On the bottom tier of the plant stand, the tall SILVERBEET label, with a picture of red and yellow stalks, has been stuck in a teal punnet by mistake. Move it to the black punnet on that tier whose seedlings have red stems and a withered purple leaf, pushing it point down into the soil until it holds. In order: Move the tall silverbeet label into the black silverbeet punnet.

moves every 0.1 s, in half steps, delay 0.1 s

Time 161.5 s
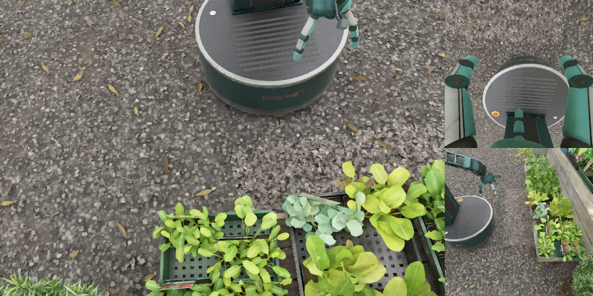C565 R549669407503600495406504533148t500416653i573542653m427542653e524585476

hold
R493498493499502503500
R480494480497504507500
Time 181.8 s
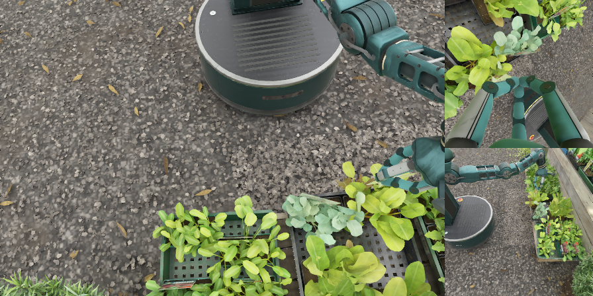C565 R570669311452588505442464573000t500493653i507504653m492505653e562633378

R503550501500498500500m503495497
R503562501m503495498
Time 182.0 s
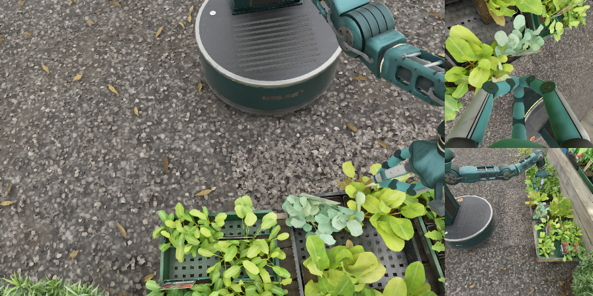C565 R570674311452588505441464572000t500493653i507504653m492505653e561637379

R503568501500498500500m503495498
R503566501500498500500m503495498
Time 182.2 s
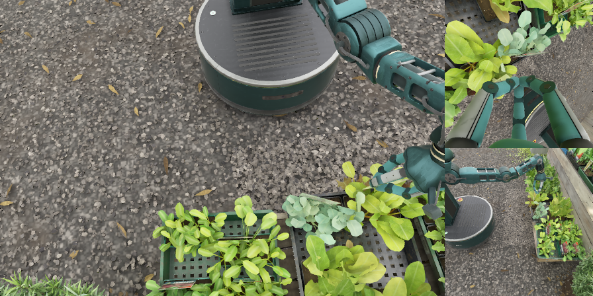C565 R570681311452588505441464572000t500493653i507504653m492505653e561641380

R501562502m504495498
R500554500m503495498
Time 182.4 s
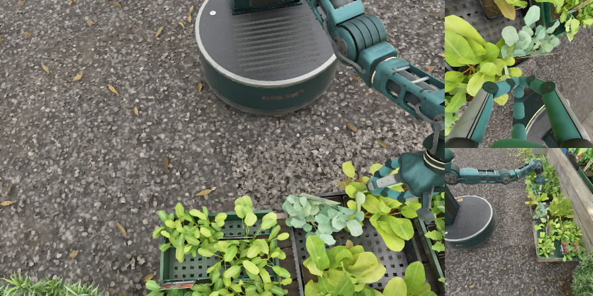C565 R570688311452588505440464572000t500493653i507504653m492505653e561645380

R500538500m503495497
R500526500t501505497m503495497
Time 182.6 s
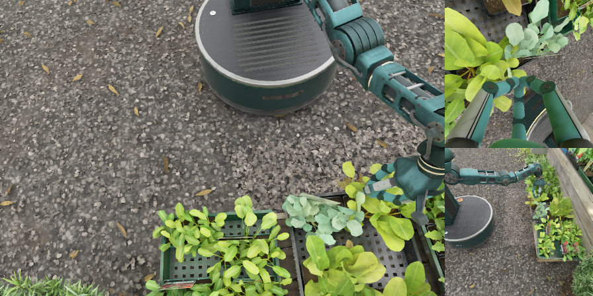C565 R570693311452588505441464572000t500493653i507504653m492505653e561647381

R500518500t501505497m503495497
R500514500t501505498m503495498
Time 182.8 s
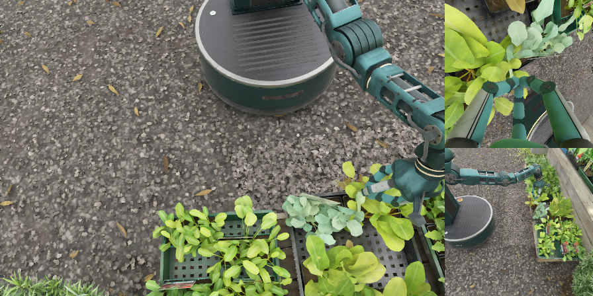C565 R570695311452588504440464572000t500493653i507504653m492505653e561648381

Rt501505498m503495498
R500502500t501505498m503495498
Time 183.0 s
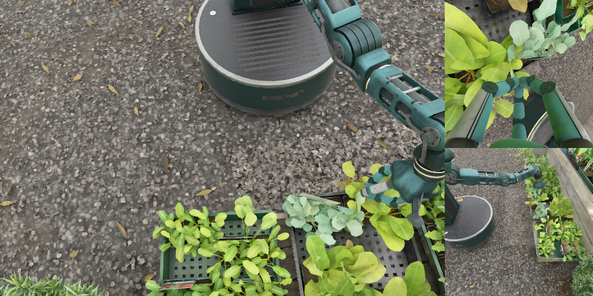C565 R570696311452588504440464572000t500493653i507504653m492505653e561648381

Rt501505498m503495498
Rt501505498m503495498
Rt501505497i495497497m504495497
Rt501506497m504494497
R500500500t501505498m504496498
Rt500502499i499499499m501499499
Rt500499500i501500500m499500500
Rt500499500i501501500m499501500
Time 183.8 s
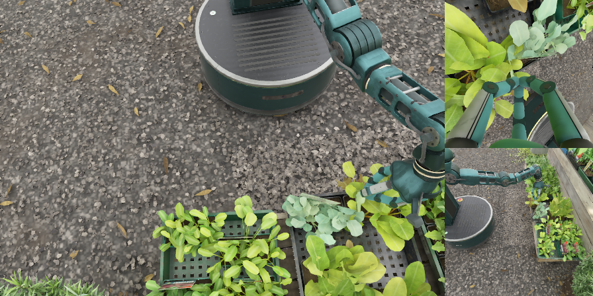C565 R570696311452588504440464572003t500492653i508505653m491505653e561648381

Rt500498500i502501500m498501500
Rt500497500i502501500m498501500
Rt500494500i504502500m496502500
Ri502501500m497501500
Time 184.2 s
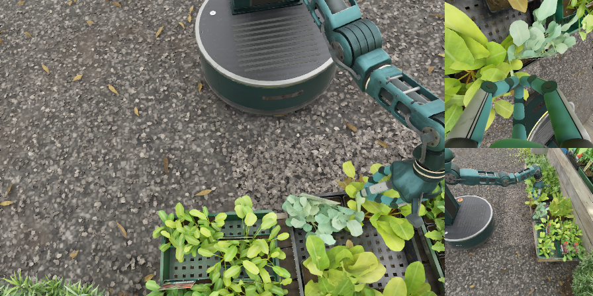C565 R570696311452588504440464572006t500490653i510506653m489506653e561648381

Rt500496500m499500500
R500500500t500498500
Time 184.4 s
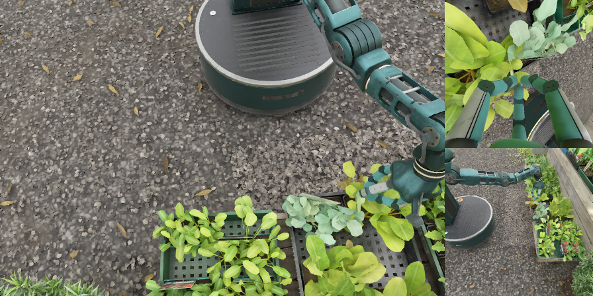C565 R570696311452588504440464572010t500488653i511506653m488507653e561648381

hold
hold
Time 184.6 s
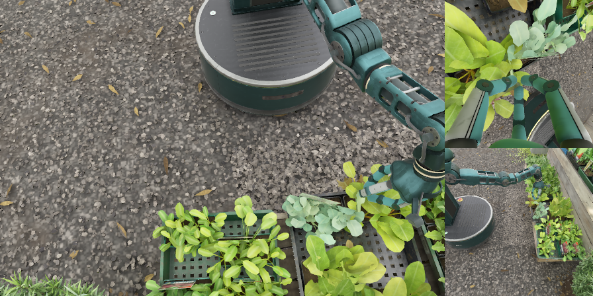C565 R570696311452588504440464572010t500487652i511506653m488507653e561648381

Rt500494500i503502500m497502500
R500500500
Rt500493500
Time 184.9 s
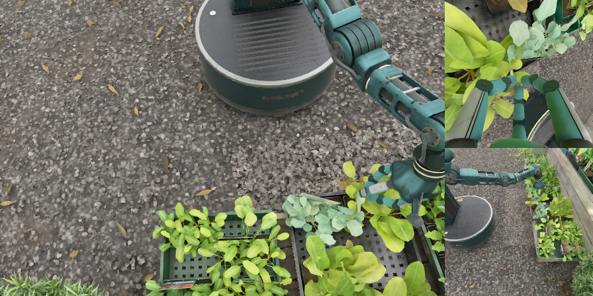C565 R570696311452588504440464572013t500485652i512507653m487508653e561648381

hold
R502496499t500492501i504502500m497502500
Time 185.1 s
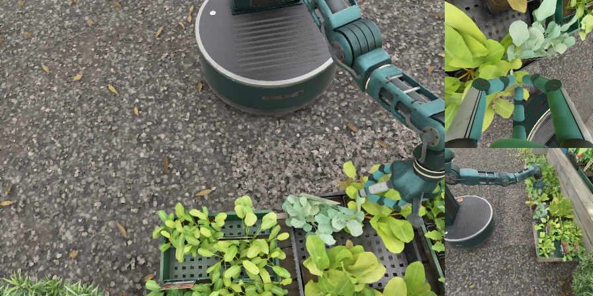C565 R570695311452588504440464572017t500483651i514508653m485509653e561648381

R501488497
R501476494t500494501
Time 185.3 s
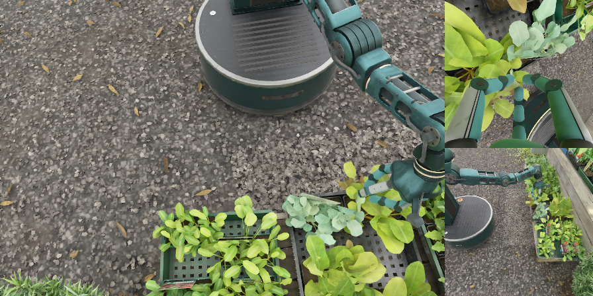C565 R570695311452588504440464572022t500479652i516509653m484509653e561647381

R500462493t500501501
R501446497t500497500i506504500m494503500
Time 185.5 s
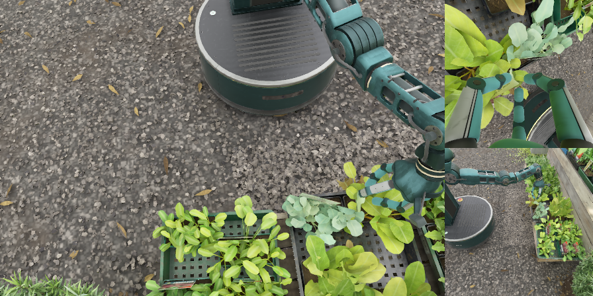C565 R571692310452588504440464572026t500475652i517510653m483510653e561643380

R499434506t500492500i511506500m489506500
R497430518t500490500i511506500m489506500
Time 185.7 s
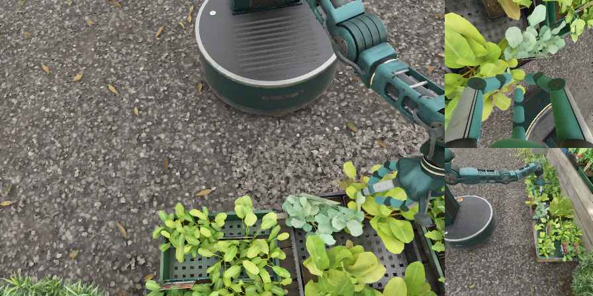C565 R570685310452588504440464572031t500475653i520512653m480511653e561641380

R495436537
R493446549
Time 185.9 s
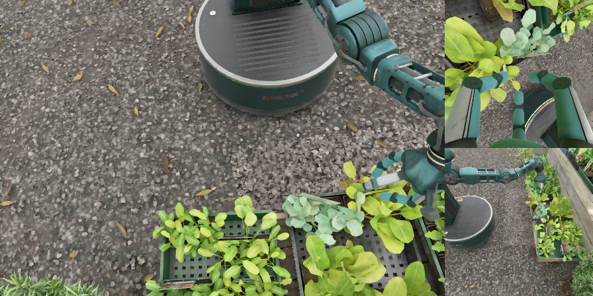C565 R570678313452588504440464572047t500468653i527516653m473516653e562644380

R493454552
R493462545
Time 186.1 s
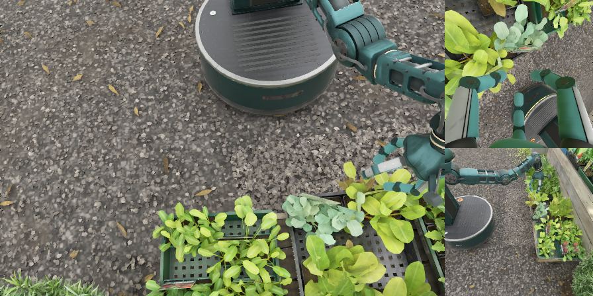C565 R570672318453588504440465572050t500466653i529517653m471517653e562648382

R494472535
R497484521
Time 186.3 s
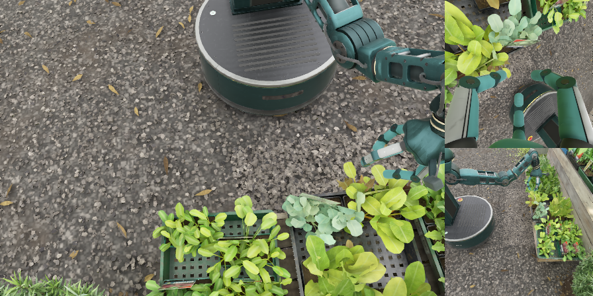C565 R569668323452588504440465572051t500466653i529517653m471517653e562649382

hold
hold
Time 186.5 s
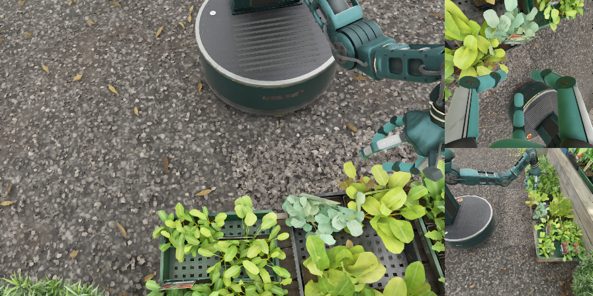C565 R569667325452588504440464572051t500466653i529517653m471517653e563650383

R500500500
hold
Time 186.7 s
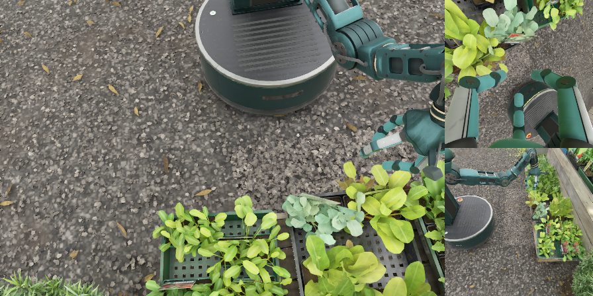C565 R569667325452588504440464572051t500466653i529517653m471517653e563650383

hold
hold
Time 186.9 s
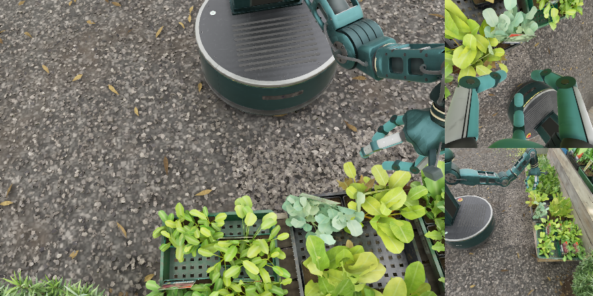C565 R569667325452588504440464572051t500466653i529517653m471517653e563650383

hold
hold
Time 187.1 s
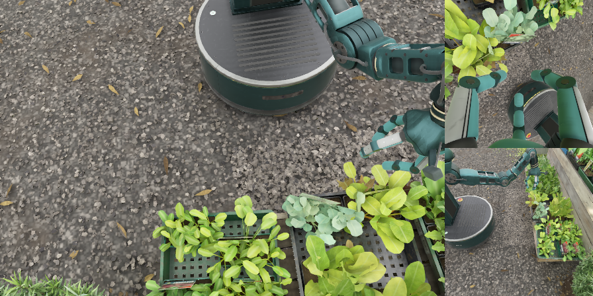C565 R569667325452588504440464572051t500466653i529517653m471517653e563650383

hold
hold
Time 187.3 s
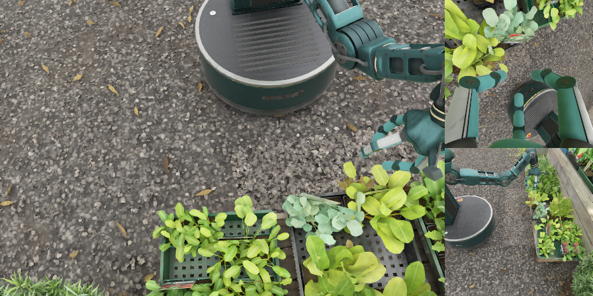C565 R569667325452588504440464572051t500466653i529517653m471517653e563650383

done
